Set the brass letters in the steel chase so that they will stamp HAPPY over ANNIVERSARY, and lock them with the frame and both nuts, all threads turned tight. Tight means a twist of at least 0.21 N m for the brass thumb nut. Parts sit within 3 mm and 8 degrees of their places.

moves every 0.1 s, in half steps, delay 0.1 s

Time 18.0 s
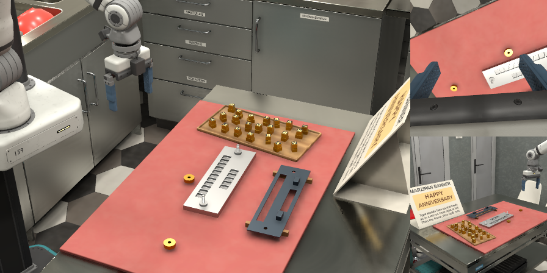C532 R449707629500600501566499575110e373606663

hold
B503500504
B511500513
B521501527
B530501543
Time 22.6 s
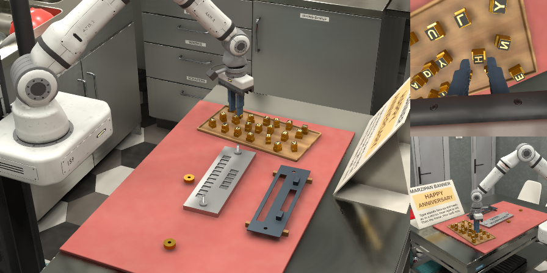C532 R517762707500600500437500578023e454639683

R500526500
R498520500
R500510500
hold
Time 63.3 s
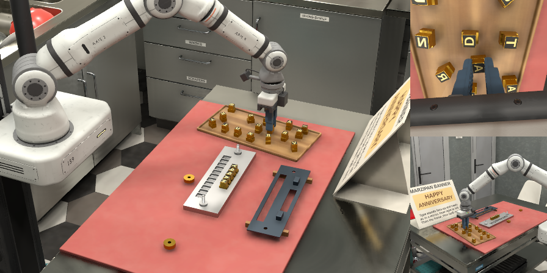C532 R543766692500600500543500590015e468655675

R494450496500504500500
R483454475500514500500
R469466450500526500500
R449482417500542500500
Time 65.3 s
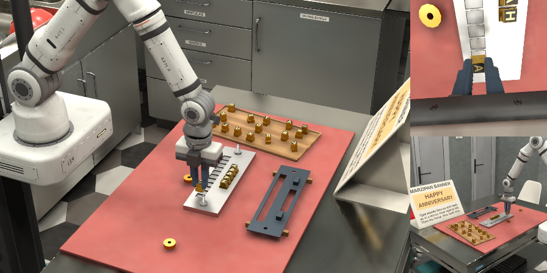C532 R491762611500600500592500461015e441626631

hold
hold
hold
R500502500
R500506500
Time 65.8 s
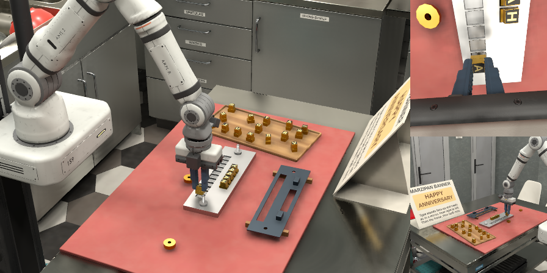C532 R491763611500600500592500462015e442627631

R500510500
R500512500
R500514500
R500512500
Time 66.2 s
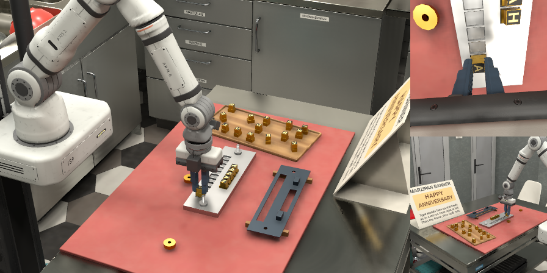C532 R491765611500600500592500462015e443628631

hold
hold
R500500500500498500510
R500500500500498500508
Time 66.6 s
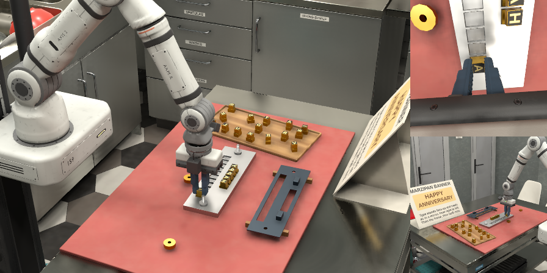C532 R491767611500600500592500462015e444629630

hold
hold
hold
R498492500
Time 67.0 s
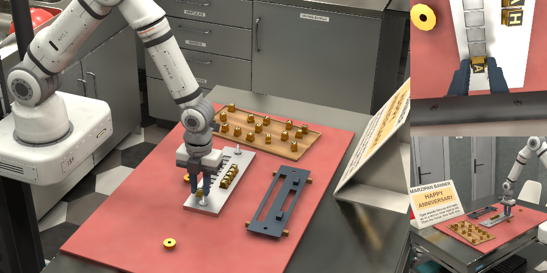C532 R491767611500600500593500462023e444629630

R500482502
R500472506500496500500
R503470516500490500500
R508476544500470500500
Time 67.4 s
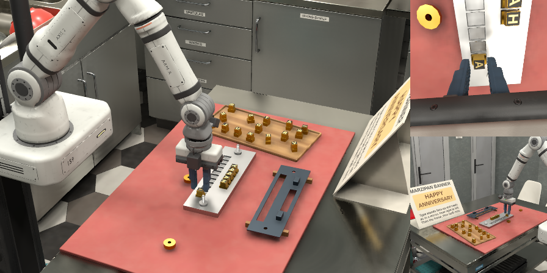C532 R491763612500600500593500464023e442627631

R514482577500448502500
R518490607500428502500
R521496623500416500500
R521500631502412500500
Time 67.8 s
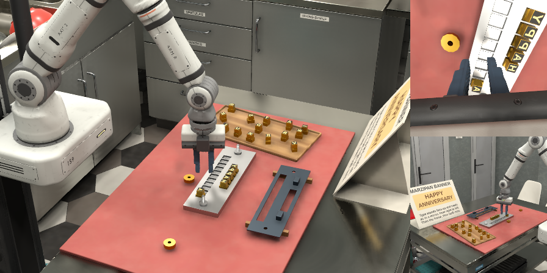C532 R494760629500600499600500504023e442624640

R521500631502410500500
R523500631500410500500
R523500631500410500500
R523500633502410500500
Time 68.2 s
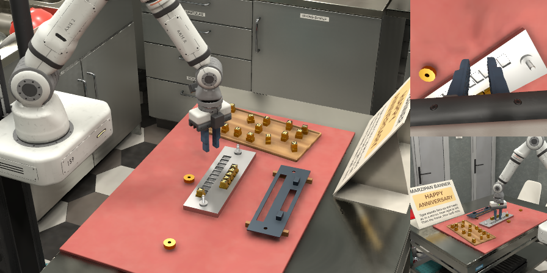C532 R498760657500600499577501564023e444624654

R523500631502410500500
R523500631500410500500
R523500631500410500500
R521500631500412502500
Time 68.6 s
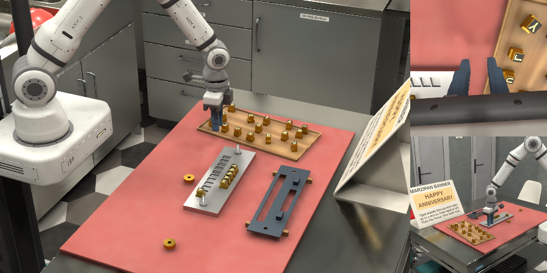C532 R503760684500600499522501598023e446627669

R521502625502416502500
R518506603502430500500
R514510575502448500500
R508512540502472500500
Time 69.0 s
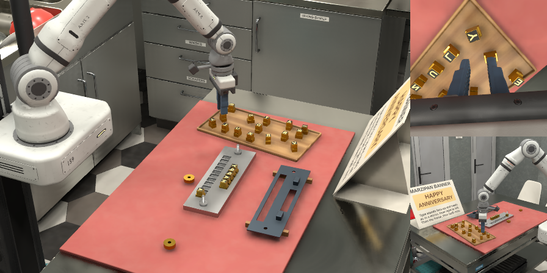C532 R507760708500600499467500594023e448633682

R503512516500488500500
hold
hold
hold
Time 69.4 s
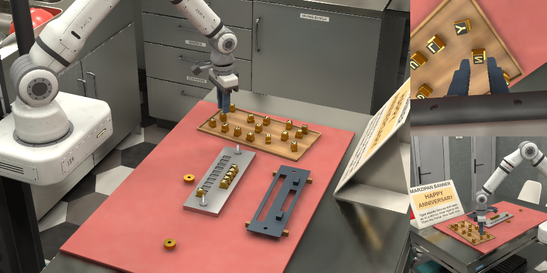C532 R508762712500600499458500591023e450636685

R500500500
hold
R500508500
R500516500500502500500
R500522500
R500524500
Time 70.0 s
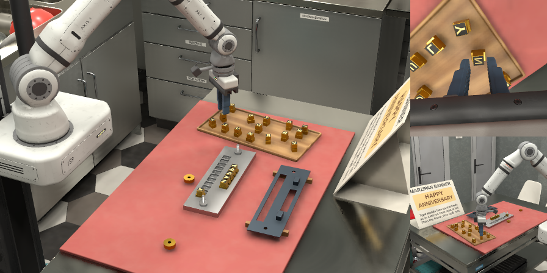C532 R508764712500600500459500591023e450636686

R500518500
R500510500
hold
hold
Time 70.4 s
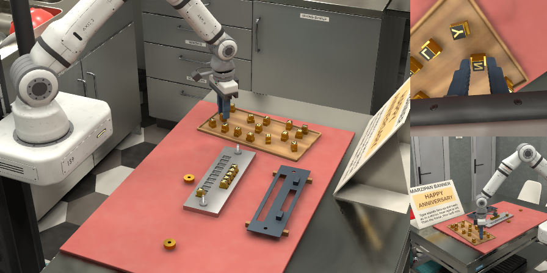C532 R508768712500600500459500591023e452639687

R500500500500500500489
hold
hold
hold
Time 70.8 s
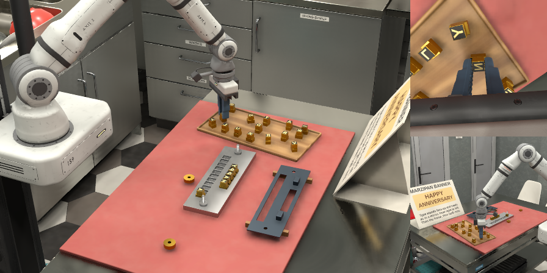C532 R508768712500600500459500591016e452639687

R500500500500500500495
R500500500500500500495
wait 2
R500486500
R500472500
R498458498
R498450492
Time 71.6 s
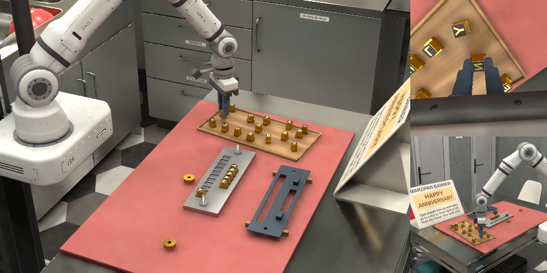C532 R508764712500600500459500591015e451637686

R496456470500494500500
R491468441500486500500
R483484403500478500500
R479494375500472500500
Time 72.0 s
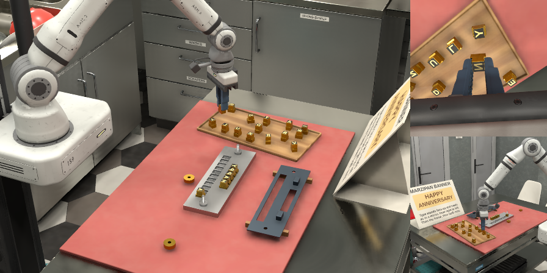C532 R507756703500600500453500588015e447631681

R478498359500468500500
R478498357498468500500
R476500356498468502500
R476500356498468502500
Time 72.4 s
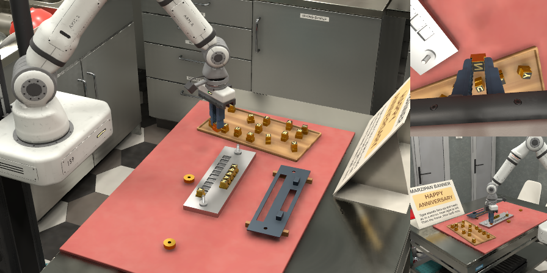C532 R502756674500600500434500575015e444625667

R478500355498466500500
R478500355498466500500
R478500357498468500500
R478500359498468500500
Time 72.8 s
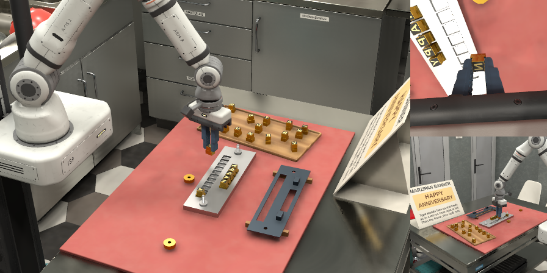C532 R497756644500600501418500557015e442623651

R479502369498470500500
R482506389498474502500
R490518427498484502500
R496530462498492500500
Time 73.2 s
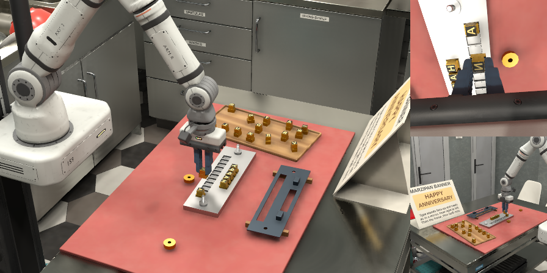C532 R493757619500600500408500540015e440623638

R499530486
R500522498
R500512500500500500500
R500506500
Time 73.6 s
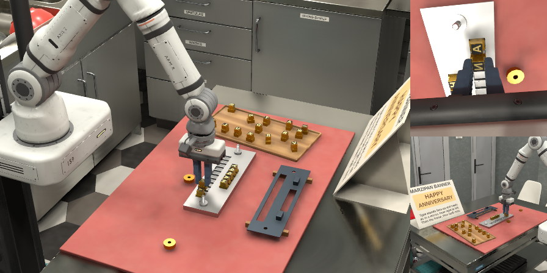C532 R493763616500600500408500538015e443627634

hold
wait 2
R500502502
R500504502
R500510500
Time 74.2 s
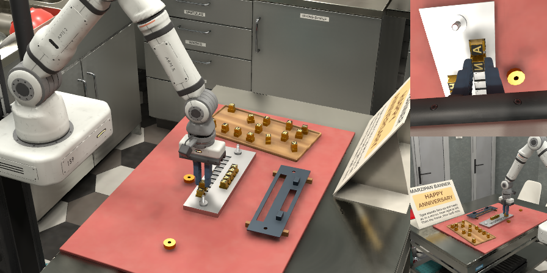C532 R493763616500600500408500538015e443627634

R500512500
R500512500
R500510500
R500506500
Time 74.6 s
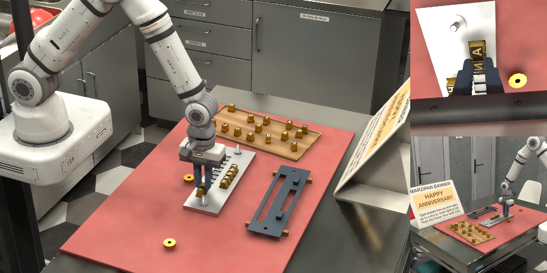C532 R493766616500600500408500538015e445629633

hold
hold
R500500500500500500510
R500500500500500500508
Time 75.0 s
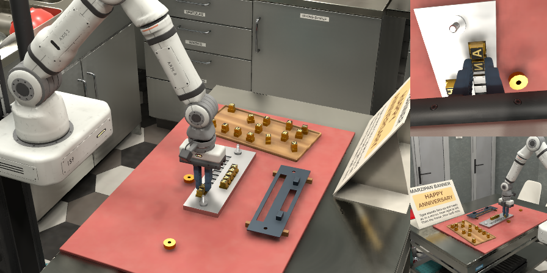C532 R493767616500600500408500538015e446629633

hold
hold
R500496500
R500488500
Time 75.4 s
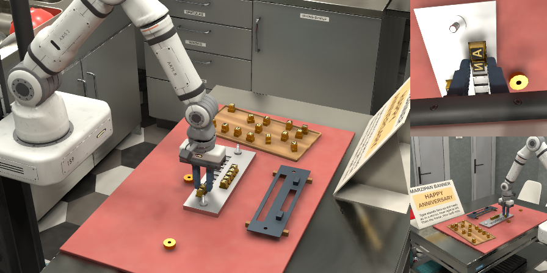C532 R493767616500600500408500538023e446629633

R500478504
R504470508
R515470527500504500500
R529478556500506500500
